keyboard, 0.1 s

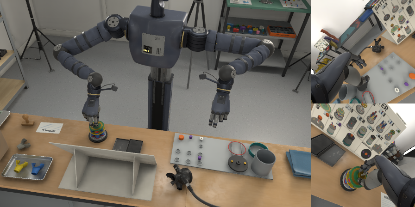R -273 1009 990, 0 100 0, -15 0 -99, 17, tips 15 29 124, 24 60 126, 6 61 126, -9 40 59, -21 40 54. L 289 878 890, 0 100 0, 27 0 96, 31, tips 15 -24 125, 24 -70 126, 6 -70 125, -10 -40 66, -21 -39 59. Base. Camera 1112, 2 66 75, 100 -3 0

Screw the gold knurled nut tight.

R> e10 x15 thumb 0 -2 1 middle 0 1 1 little 0 0 -1 L> x1
